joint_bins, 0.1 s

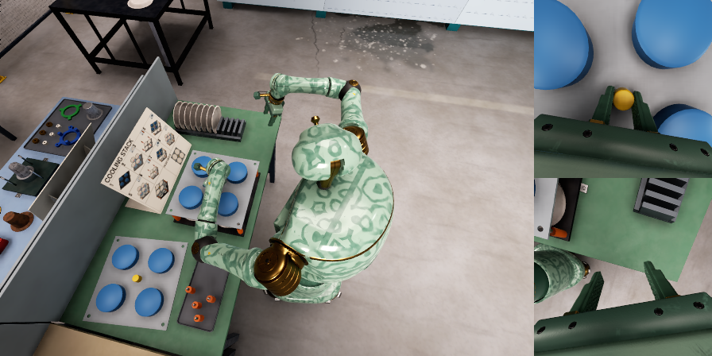R joints 67 71 -56 112 112 -101 18, 473 -356 219, 24 12 -96, 76 -64 11, 63. L joints 61 14 -64 95 77 -120 104, 520 34 121, 35 -1 -94, -3 -100 0, 27. Torso joints 337. Base. Camera 17 342 1127, 28 -40 -87, -84 -53 -2

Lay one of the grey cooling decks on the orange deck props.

128 128 128 128 128 128 128 146 127 128 127 127 125 130 126 2 128 128 128 128
